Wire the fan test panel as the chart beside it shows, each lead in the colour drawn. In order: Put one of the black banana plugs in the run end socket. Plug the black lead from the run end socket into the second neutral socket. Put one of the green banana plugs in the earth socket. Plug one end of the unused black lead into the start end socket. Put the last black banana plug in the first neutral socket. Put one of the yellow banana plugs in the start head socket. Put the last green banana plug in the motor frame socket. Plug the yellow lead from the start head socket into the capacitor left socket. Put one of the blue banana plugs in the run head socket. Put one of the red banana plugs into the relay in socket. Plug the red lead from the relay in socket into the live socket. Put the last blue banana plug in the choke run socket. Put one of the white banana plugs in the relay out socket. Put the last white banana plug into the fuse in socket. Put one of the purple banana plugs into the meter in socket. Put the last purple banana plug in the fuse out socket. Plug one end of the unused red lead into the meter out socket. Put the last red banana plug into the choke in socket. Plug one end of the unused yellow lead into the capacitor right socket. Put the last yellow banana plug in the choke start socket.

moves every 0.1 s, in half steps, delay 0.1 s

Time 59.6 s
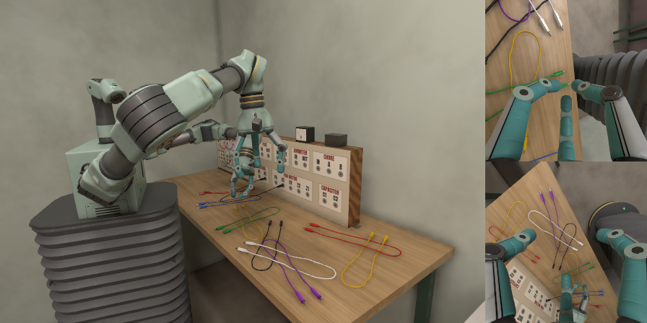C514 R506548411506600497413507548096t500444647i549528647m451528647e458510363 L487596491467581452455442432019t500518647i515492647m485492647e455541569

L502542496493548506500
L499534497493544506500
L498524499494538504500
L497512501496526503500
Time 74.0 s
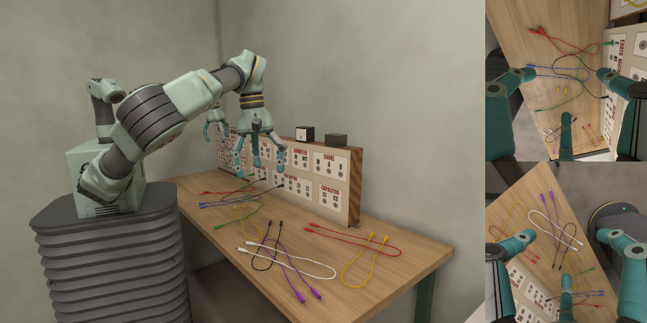C514 R506548411506600496413507548096t500444647i549528647m451528647e458510363 L467551578507599509559489580095t500556646i548473646m452472647e404518604

L497480496
hold
hold
hold
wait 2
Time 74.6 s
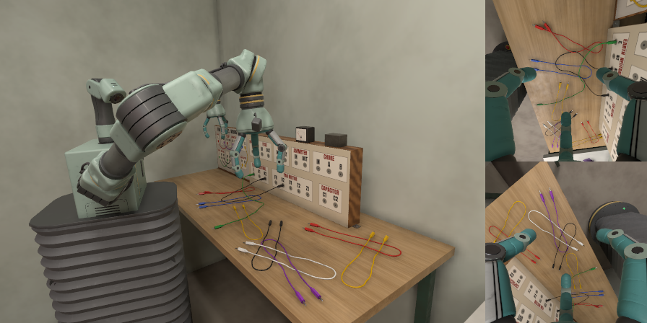C514 R506548411506600496413507548096t500444647i549528647m451528647e458510363 L467547578504600506557493582095t500556646i548473646m452472647e405514602

L497500501
hold
hold
L497498501
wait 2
B501497504
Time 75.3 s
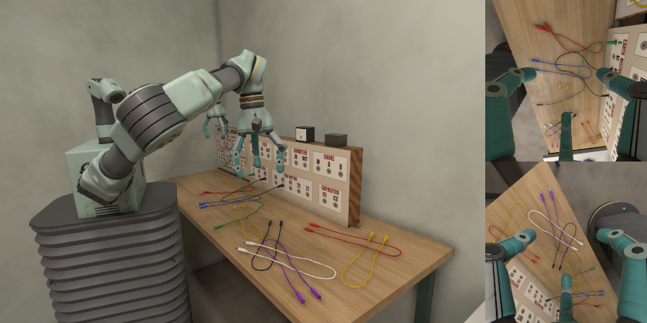C514 R506548411506600496413507548096t500444647i549528647m451528647e458510363 L467548578504600506557493582095t500556646i548473646m452472647e405515602

B504489517
B508477535
B512466550
B514460559
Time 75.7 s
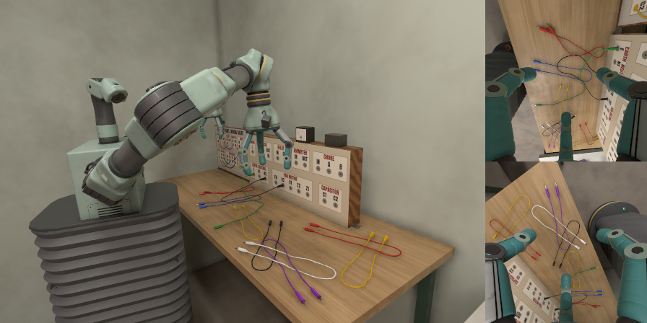C514 R513547416507600496409508542096t500444647i549528647m451528647e467510363 L462548580504600506551493586095t500556646i548473646m452472647e401515599

B515458563
B515459561
B513465553
B509475540
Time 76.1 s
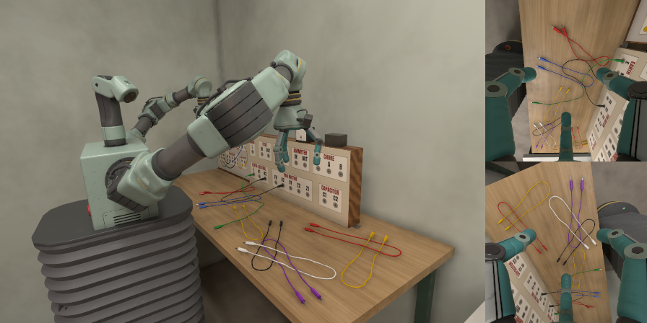C514 R533548424507600498403507524096t500444647i549528647m451528647e495510365 L453547575503600507535493593095t500556646i548473646m452472647e388515585

B505486522
hold
hold
hold
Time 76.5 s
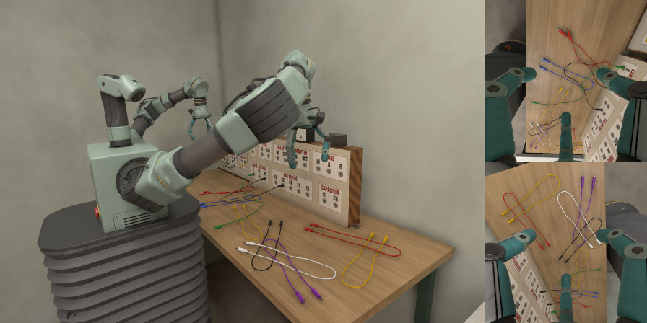C514 R538548429507600498402507519096t500444647i549528647m451528647e507509368 L450548576502600507530493595095t500556646i548473646m452472647e382515579

hold
hold
R500512509499490497500t500503500i497498500m503498500
R493524523499478493500t500511500i490494500m510494500
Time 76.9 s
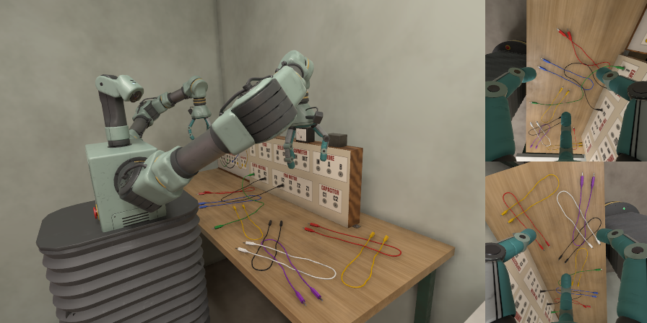C514 R538548429507600498402507519096t500444647i548528647m451528647e507510368 L450548576502600507530493595095t500556646i548473646m452472647e383515579

R488540541499466488500
R484552552500458487500t500510500i490494500m510494500
R485564561501454485500t500511500i490494500m510494500
R485572566503452484500t500512500i489494500m511494500
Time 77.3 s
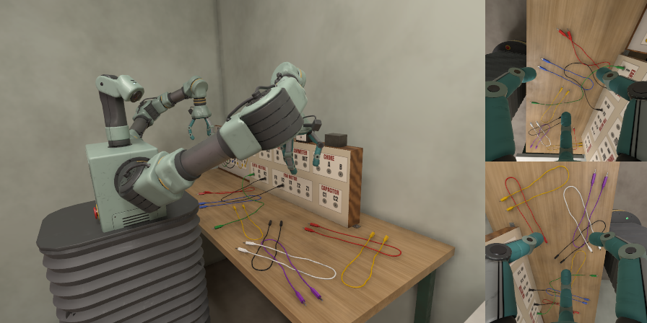C514 R536555435513599499401513500071t500456647i538522647m462522647e510513370 L450548576502600507530493595095t500556646i548473646m452472647e383515579

R483576569505452485500t500512500i489494500m511494500
R483576569505452485500t500513500i489493500m511494500
R482576571505452485500t500513500i489493500m511494500
R485576570507452486500t500513500i489493500m511493500
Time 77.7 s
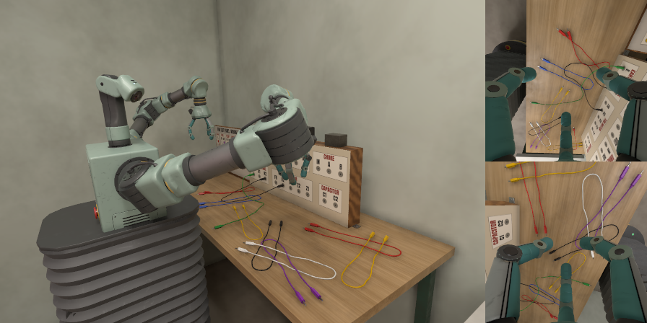C514 R535567447521598505406522474041t500472647i525514647m475515647e516522374 L450548576502600507530493595095t500556646i548473646m452472647e383515579

R485578570509452486500t500505498i493496497m506496497
R485578570509452486500t500515493i480489490m519489490
R483578569509452486500t500504499i495497498m505497498
R485578570510454487500t500513495i485492492m515491492
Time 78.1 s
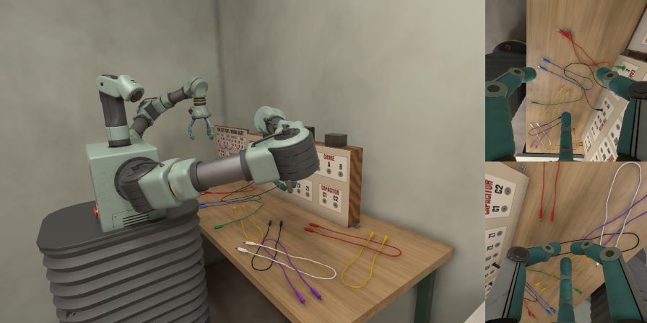C514 R533580459526595516419530450008t500487643i510505642m489506642e521533380 L450548576502600507530493595095t500556646i548473646m452472647e383515579

R485578570512452488500t500495504i507504505m494504505
R486578568512452488500t500503499i495498499m504498499
R485580564512452488500t500493504i508505505m492505505
R486582562513452491500t500495502
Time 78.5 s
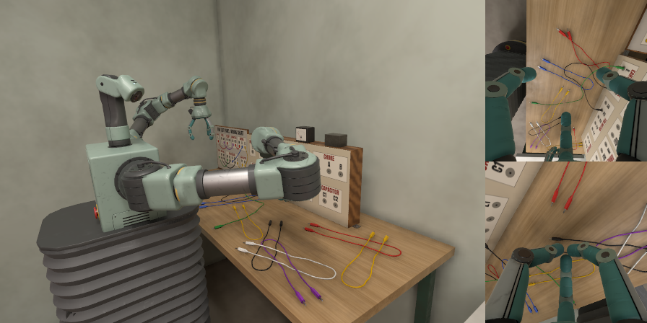C514 R531594472526592528437539433004t500488644i508505643m491505643e525546385 L450548576502600507530493595095t500556646i548473646m452472647e383515579

R489586557513452491500
R490588549515454492500
R494586532515454492500
R497578516516454494500
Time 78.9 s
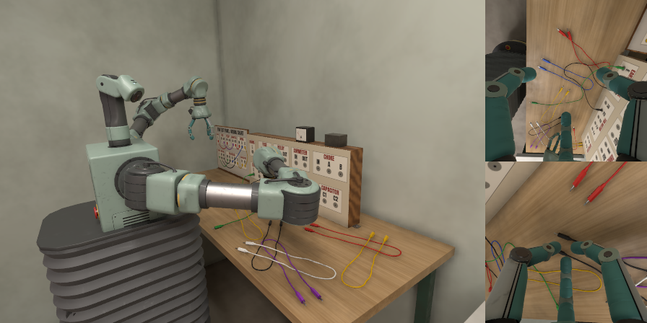C514 R529608481521589541459546421018t500483647i514508646m485508646e525562388 L450548576502600507530493595095t500556646i548473646m452472647e383515579

R498562504516456494500
R501546498513462495500
R499528497
R499512497505488498500
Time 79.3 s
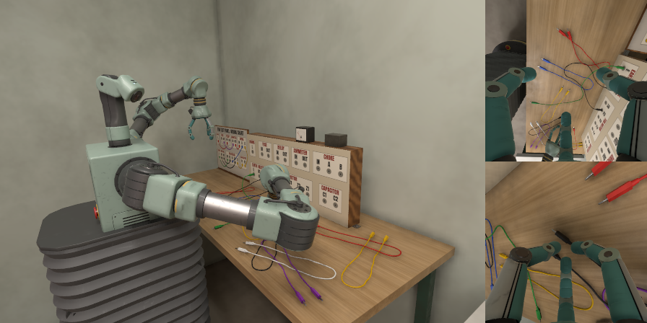C514 R528618483513585552479553418018t500483647i514509646m485508646e522574383 L450548576502600507530493595095t500556646i548473646m452472647e383515579

hold
hold
R498498499
hold
R500504509
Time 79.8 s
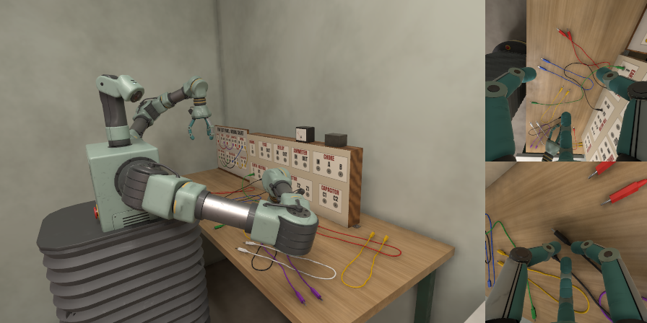C514 R528619483511584554482555418018t500483647i514509646m485508646e521576381 L450548576502600507530493595095t500556646i548473646m452472647e383515579

R502514528498498499500
R504524535
R502530525
R501532512
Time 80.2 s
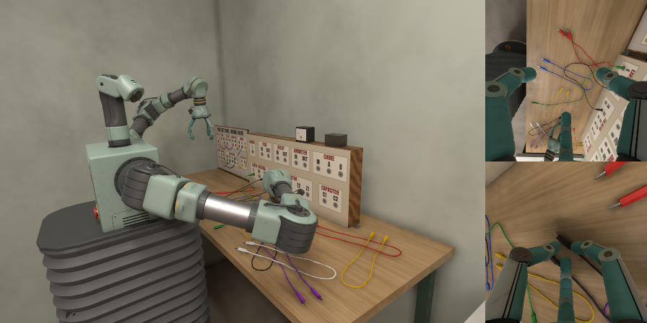C514 R529622487511584553483554418018t500483647i514509646m485508646e522577385 L450548576502600507530493595095t500556646i548473646m452472647e383515579

R499532502
R498524499
R497516496
hold
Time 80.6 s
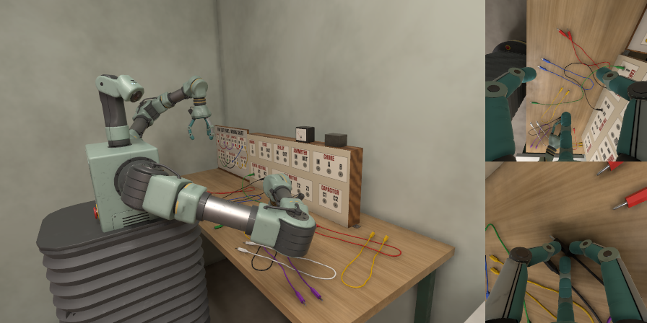C514 R529626488511584553483555418016t500483647i514506645m486506645e521580386 L449548575502600507530493595095t500556646i548473646m452472647e383515579

Ri501504502m499504502
Ri502506502m499506502
Ri502507503m499507503
Ri488497498m512497498
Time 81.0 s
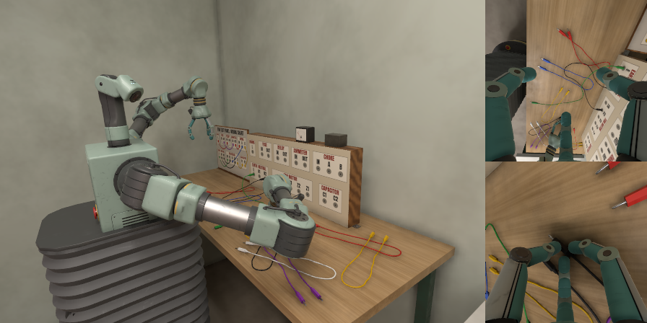C514 R529626488511584553483555418015t500483647i514505645m486505645e521580386 L449548576502600507530493595095t500556646i548473646m452472647e383515579

Ri481492489m519493489
Ri483493489m516494489
Ri490498493m510498493
Rt500502500m509499495
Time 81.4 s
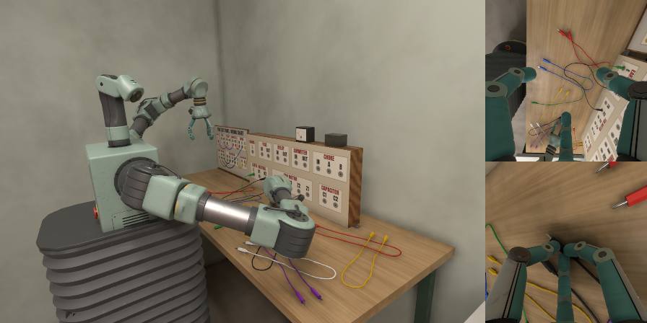C514 R529627488511584553483555418007t500481647i508500642m492501642e521581386 L450548576502600507530493595095t500556646i548473646m452472647e383515579

Rt500503499
Ri491499495
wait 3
R498494499
R498482499
R498462499500508500500
R497442501502520501500
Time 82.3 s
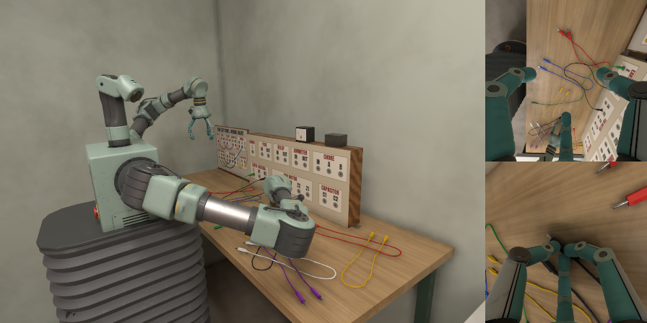C514 R529627488511584553483554418007t500482647i508501642m492501642e521580386 L450548576502600507530493595095t500556646i548473646m452472647e383515579

R497426507503532499500t500501500
R498416523503540499500
R501418554503542499500
R505428584503544499500
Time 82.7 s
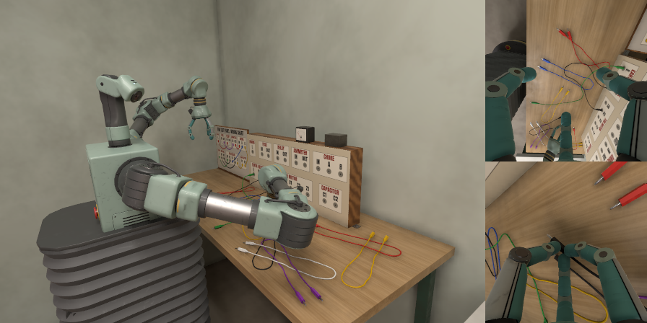C514 R529617489519583552472555422007t500482647i508501642m492501642e523574389 L450548576502600507530493595095t500556646i548473646m452472647e383515579

R507442607504546497500 L498498499
R509452617504546497500
R516464620504546497500
R523478615504546497500
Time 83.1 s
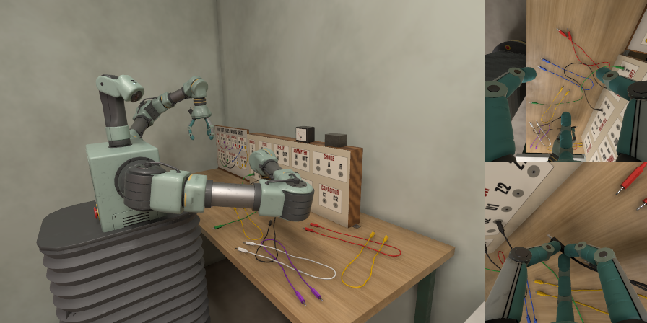C514 R531607505532582547453557432007t500482647i508501642m492501642e526567409 L450548576502600507530493595095t500556646i548473646m452472647e383515579

R532502592504546495500
R537522566503544495500
R537530539503540495500i490498494m510498494
R529528523502534496500i488497493m512497493
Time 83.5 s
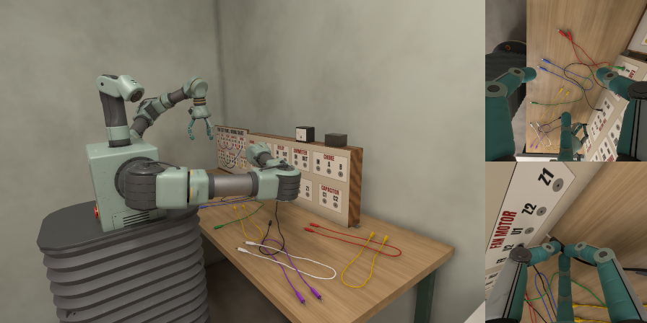C514 R537606521545581538439558447006t500482647i507501642m493501642e522564430 L449548576502600507530493595095t500556646i548473646m452472647e383515579

R519516511504524497500i488496492m513496492
hold
hold
hold
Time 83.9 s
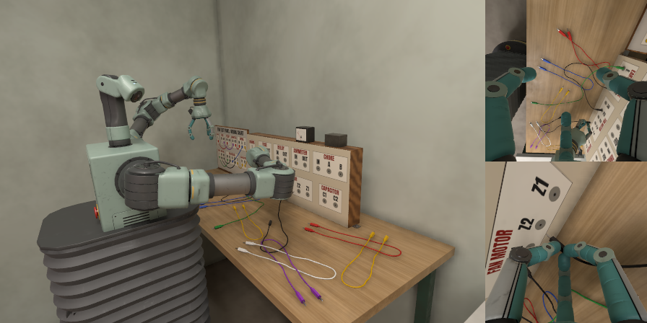C514 R541610524551580531432560458006t500482647i507500642m493501642e520566436 L449548576502600507530493595095t500556646i548473646m452472647e383515579

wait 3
R497498496
R498498495
hold
hold
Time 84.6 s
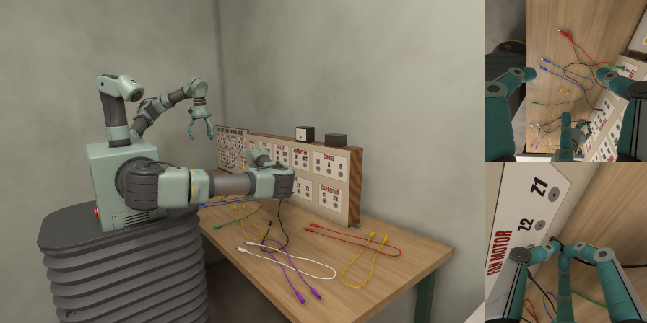C514 R541610524552580531432560458006t500482647i508500642m493500642e520566436 L449548576502600507530493595095t500556646i548473646m452472647e383515579

hold
hold
R512496503497504505500
R522496510495506511500
R524496514496506509500
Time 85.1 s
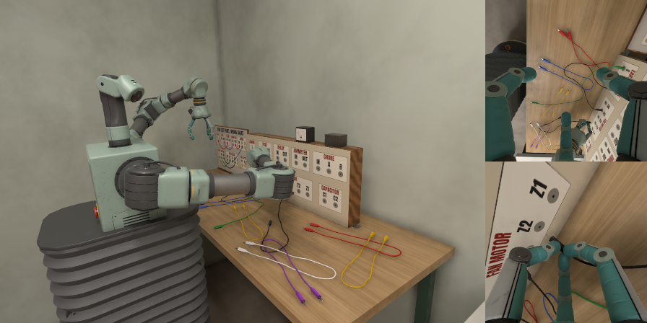C514 R542610525551581530431559459006t500482647i508500642m493500642e520566436 L449548576502600507530493595095t500556646i548473646m452472647e383515579

R521496512
R516496508
R513496506
R513496506
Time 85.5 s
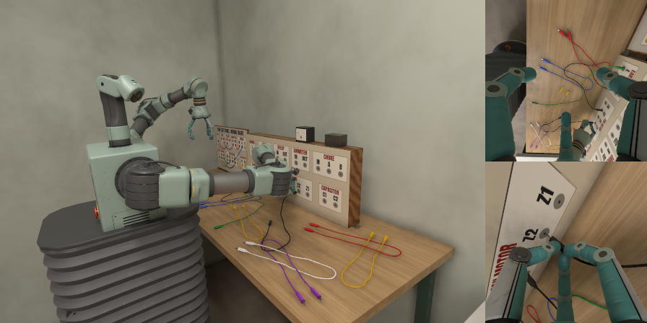C514 R545610527549583528428556459006t500482647i508500642m493500642e519565440 L449548576502600507530493595095t500556646i548473646m452472647e383515579

R515494505
R519494507
R521494508
R519494507
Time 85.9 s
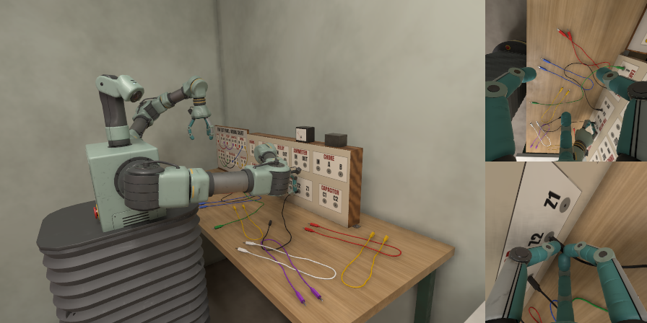C514 R548610528549583528428556459005t500482647i508501642m493501642e518565441 L449548576502600507530493595095t500556646i548473646m452472647e383515579

R522492506m512495492
R522492506
R520492505i487494491
R519494502
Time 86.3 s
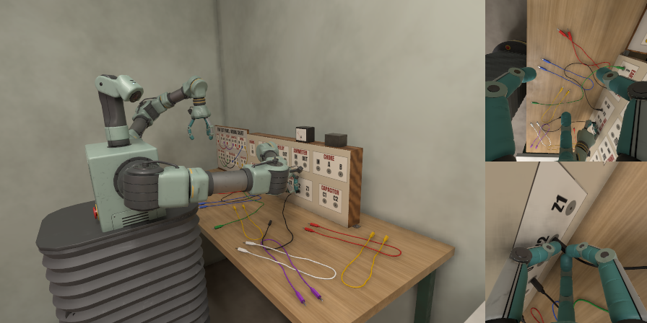C514 R549609529548583528428555459007t500483647i508504643m493505642e517564443 L449548576503600507530493595095t500556646i548473646m452472647e383515579

hold
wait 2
R515498501
hold
R510498498
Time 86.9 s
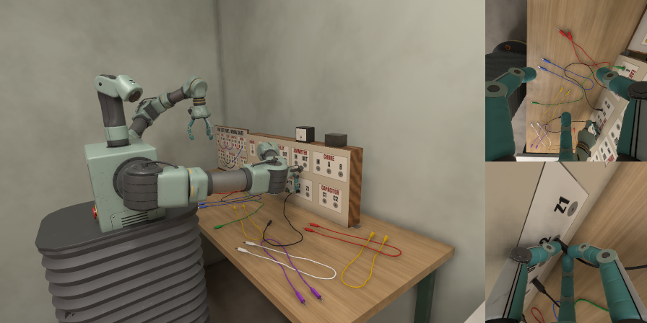C514 R550608530548583528428555459009t500483647i508506643m493507643e517564443 L449548576503600507530493595095t500556646i548473646m452472647e383515579

R496500494
R491500491
R493500492
Ri487494491m512494492
hold
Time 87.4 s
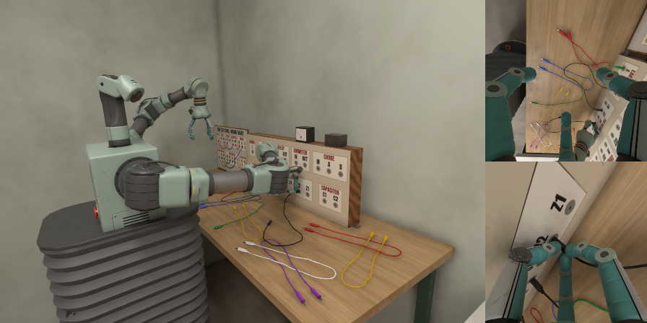C514 R549609529548583528428556459006t500483647i508502642m494503642e518565442 L450548576502600507530493595095t500556646i548473646m452472647e383515579

Ri487496492m512497493
hold
R500496496500500500500t500496500i508508504m491508504 Lt500496500i496502500m503502499
R498494495t500488500i521516505m477515505 Lt500488500i489506500m510506499
